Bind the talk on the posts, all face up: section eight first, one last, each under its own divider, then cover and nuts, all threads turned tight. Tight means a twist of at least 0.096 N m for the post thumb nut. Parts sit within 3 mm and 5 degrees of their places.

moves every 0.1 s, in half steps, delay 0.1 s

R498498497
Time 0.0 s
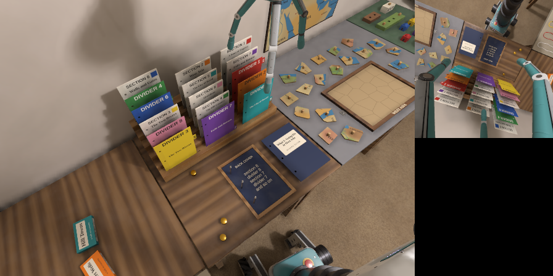C557 R526592361500600500409500459175t500404700i583548700m417548700e612539336

R498496497t500506500i495497500m505497500
R498492497t500512500i490494500m510494500
R500490496t500512500i490494500m510494500
Rt500511500i491495500m509495500
Rt500511500i490495500m510495500
Rt500511500i491495500m509495500
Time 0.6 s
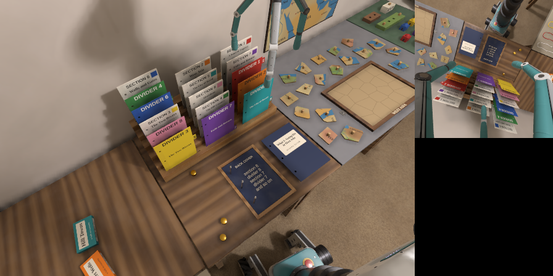C557 R526591361500600500409500459150t500419700i571541700m429541700e612539336

Rt500511500i491495500m509495500
Rt500511500i491494500m509494500
Rt500511500i491494500m509494500
Rt500511500i490494500m510494500
R497498495t500511500i490495500m510495500
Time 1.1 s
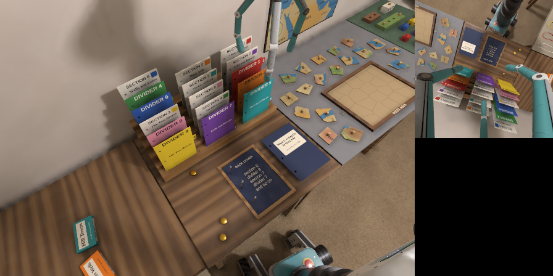C557 R526591361500600500409500459114t500438700i555532700m445532700e612539336

Rt500511500i490495500m510495500
R497496495t500512500i490494500m510494500
Rt500512500i490494500m510494500
Rt500512500i490494500m510494500
Rt500512500i489494500m511494500
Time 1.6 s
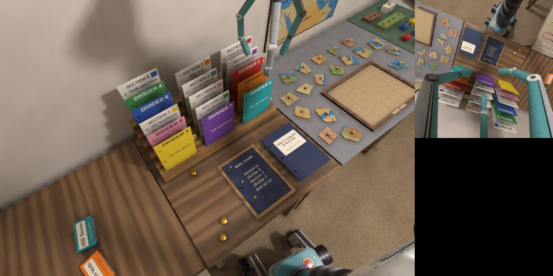C557 R526591361500600500409500459076t500458700i539523700m461523700e612539336

Rt500513500i489494500m511494500
Rt500513500i489494500m511494500
Rt500513500i489493500m511493500
Rt500506500i489493500m511493500
R500498496t500504500i495497500m505497500
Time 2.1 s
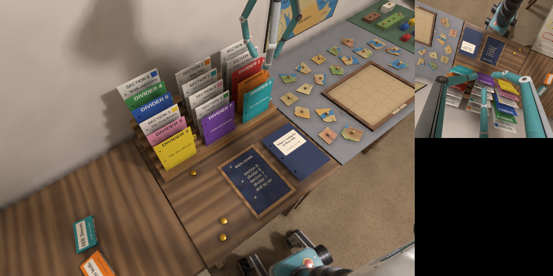C557 R526591361500600500409500459035t500479700i522513700m478513700e612539336

R498488492t500503499i497499499m503499499e499546558
R499472491t500509498i491495497m509495497e486588603
R501458497t500501500i498499500m502499500e472604616
R502454503e472568576
R501464502t500496501e481526534
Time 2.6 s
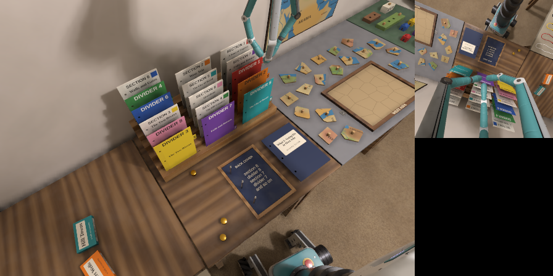C557 R526587360500600500409500459012t500488699i511506698m489506698e610548348

R498482497e490506510
hold
hold
hold
hold
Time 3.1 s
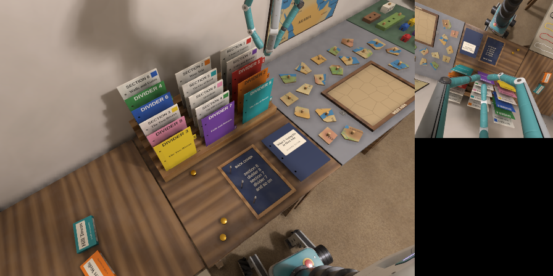C557 R526584361500600500409500459019t500484700i513508700m486508700e607552352

hold
hold
B507505500
B517512500
B524518500
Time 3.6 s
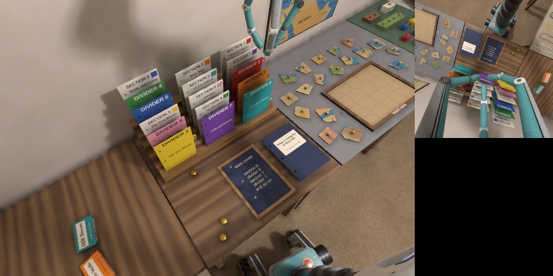C557 R526583361500600500409500459019t500484700i514508700m486508700e606552352

R486502499 B522516500
B512509500
hold
hold
hold
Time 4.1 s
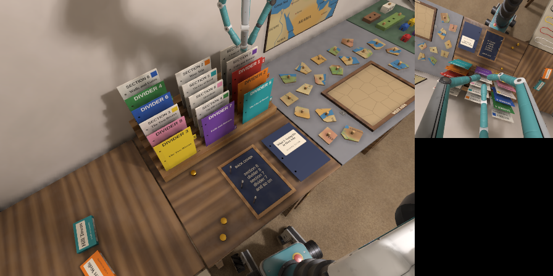C557 R513584366501600500409501459019t500484700i514508700m486508700e597551357

hold
hold
hold
hold
hold
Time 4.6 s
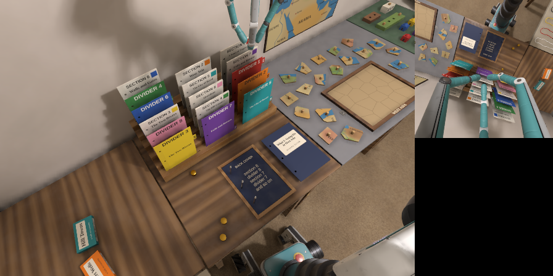C557 R517583366500600500409500459019t500484700i514508700m486508700e598552357

hold
hold
hold
R499500498499502503500
R500504500499508505500
R505512504494516510500
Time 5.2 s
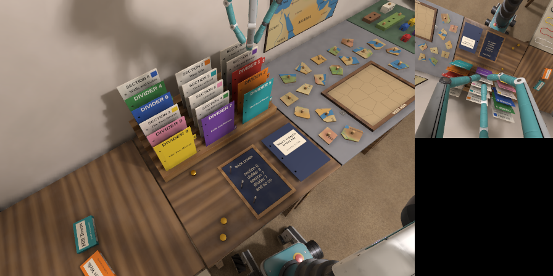C557 R516583366500600500409500459019t500484700i514508700m486508700e598552357

R509520508491526517500
R513528511485538522500
R517534513481548527500
R520540511476556530500
R525542507471562533500
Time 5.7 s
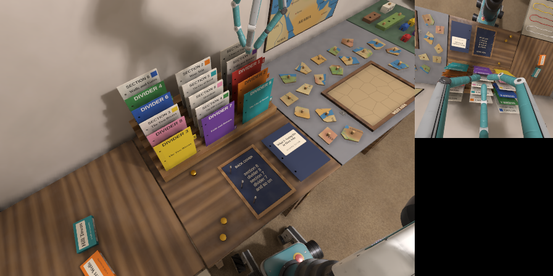C557 R518588368487599494403486479019t500484700i514508700m486508700e609556362

R529544502464568534500
R535542496457572534500
R538542490452572533500
R541540483448572530500
R540536477447568528500
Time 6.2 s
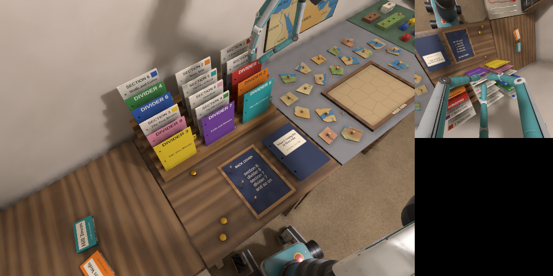C557 R522597369458589483412465532019t500484700i514508700m486508700e635570367

R541530474445564525500
R539526471448558521500
R534522471450550517500
R530518471458542515500
R523514475463532512500
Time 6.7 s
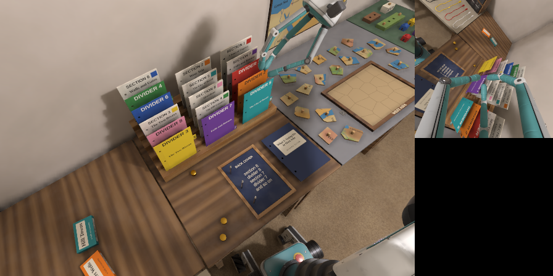C557 R529602364434572477444473578019t500484700i514508700m486508700e660583363

R517508481473524509500
R510504485482514506500
R504502491
hold
hold
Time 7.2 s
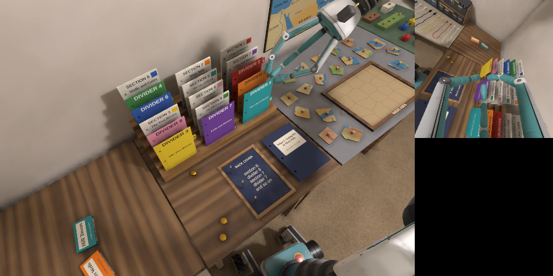C557 R532604360426563476460486590019t500484700i514508700m486508700e670588358

hold
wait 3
R484510509
R466524522
R437548543
R413566562
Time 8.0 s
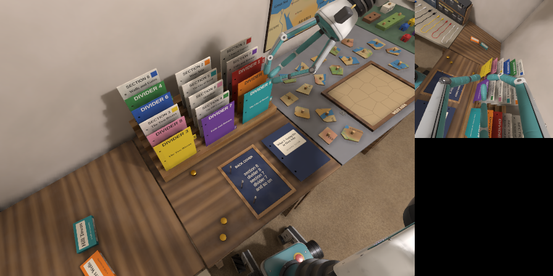C557 R531605362426563476459486590019t500484700i514508700m486508700e668588359

R398578575
R392584581
R389584580
R391584579
R391584579502502499500e393536534
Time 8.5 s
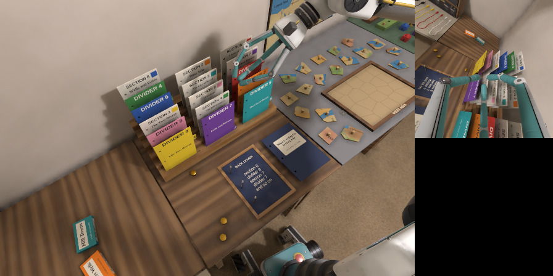C557 R513619375426563475459487590019t500484700i514508700m486508700e650594370

R395582577e392534528
R413568565e405530520
R435552547e431526512
R464526526
R484510509
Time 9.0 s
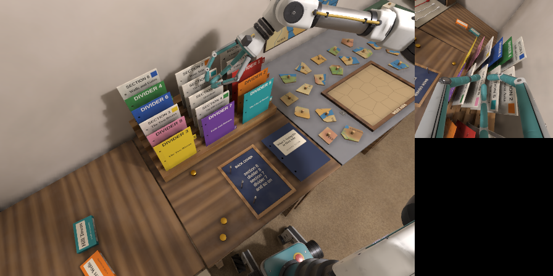C557 R491637392427563475459487590019t500484700i514508700m486508700e629601375

R496500500
hold
hold
R497510499
R496524500
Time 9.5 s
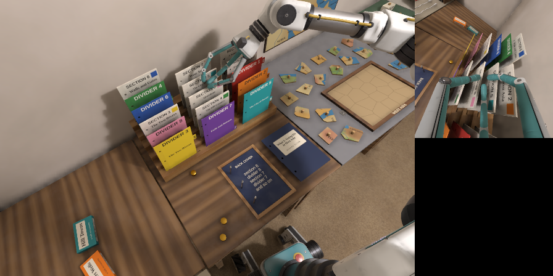C557 R489639394426563476459487590019t500484700i514508700m486508700e627601376

R493538500
R493542500
R495538499
R496528498t500503500i498498500m502498500
R498518497t500505500i496497500m504497500
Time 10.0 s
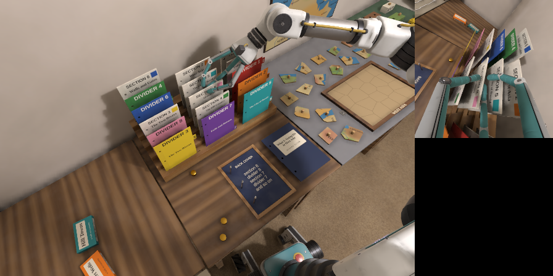C557 R488646394426563476459487590019t500484700i514508700m486508700e626605376

Rt500505500i496497500m504497500
Rt500505500i495498500m505498500
Rt500501500i495498500m505498500
Ri495497500m505497500
Ri495496500m505496500
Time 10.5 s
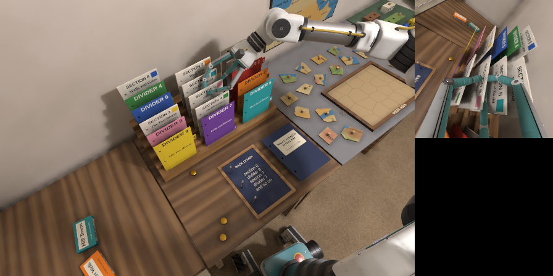C557 R488648394426563476459487590007t500489700i508505700m492505700e626606376

Rt500506498i494496497m506496497
Rt500516494i482489491m517489491
Rt500526489i471483483m529483483
R499492498t500528487i468481480m532481480
R499474498t500527488
R498446497e496476500
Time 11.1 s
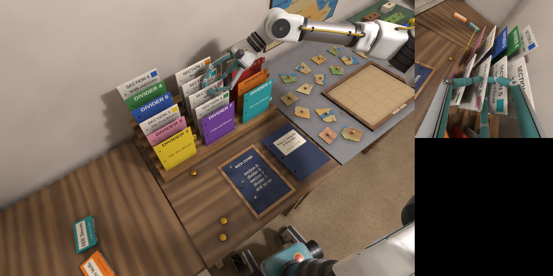C557 R488648394426563476459487590000t500492698i503504699m496504699e626606376

R498408497i469480481m531480481e493456500
R500374496e490442499
R500350496e486432496
R500340496e483430494
R500338496e473428493
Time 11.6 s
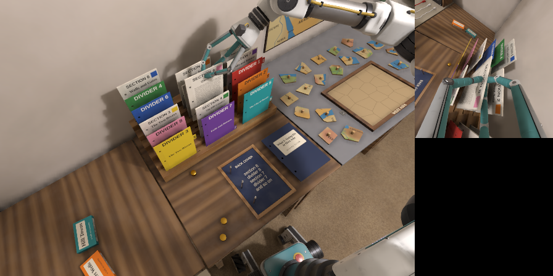C557 R488627395426563476460487590000t500492698i503504699m496504699e625597375

R500342493e473430490
R514354480e492436486
R535372464e520446486
R566420434e566468487
R594470411e609496485
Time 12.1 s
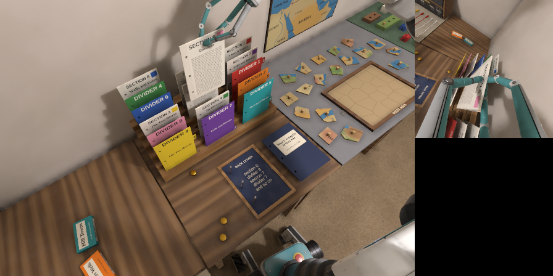C557 R491597391426563476460487590000t500492698i503504699m496504699e622582373

R609514397e634516480
R611538396e636528475
R592568407e621542474
R568596426497498499500e597552476
R546620443e577554481
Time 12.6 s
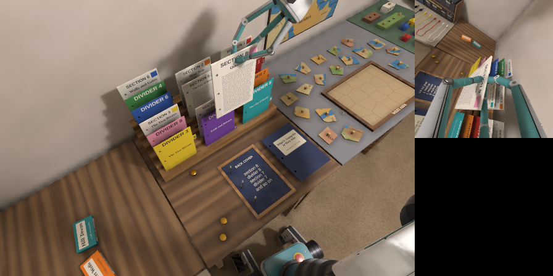C557 R512602372426563477460486591000t500492698i503504699m496504699e647584369

R532634456496498498500
R527638463
R526638464
R526636464496498498500
R526636464e541554483
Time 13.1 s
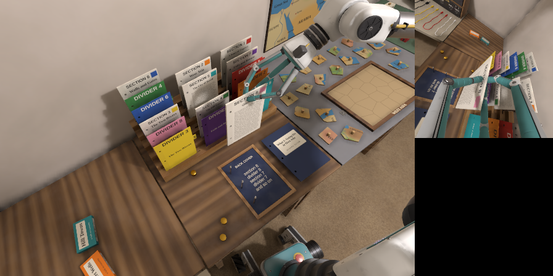C557 R519630364427563475459488591000t500492698i503504699m496504699e660596365

R525632467e534548483
R524622470499500498500e529542483
R516596477
R509570483
R502548492
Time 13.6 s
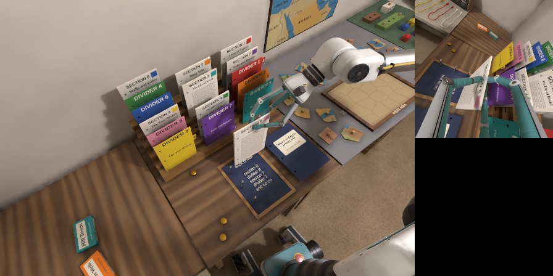C557 R524655358427564474459490591000t500492698i503504699m496504699e667606362

R501536495t500520492i476485487m524485487
R500522496t500507498i492495497m509495497
Rt500499500i501500500m499500500
Rt500499500i501500500m499500500
Rt500499499i501500499m499500499
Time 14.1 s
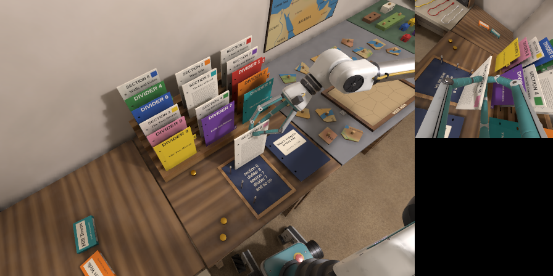C557 R524662358427564474459490591004t500490699i505505700m495505700e667609362

Ri501500499m499500499
R499500498
R502508499497500506500
R504522500492500514500
R508544502485502530500
R511562503478502543500
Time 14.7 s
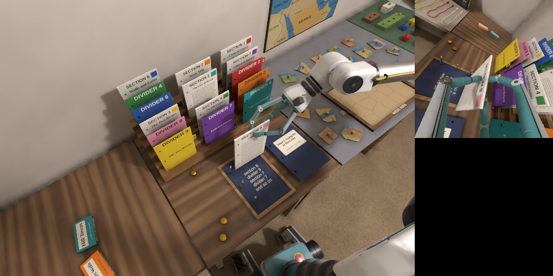C557 R525664358425560472459491591006t500489698i506506699m494505699e668610361

R514576504475502549500
R515580505475502552500e522604462
R512580505475502552500
R512578505476502553500
R508566502479502547500
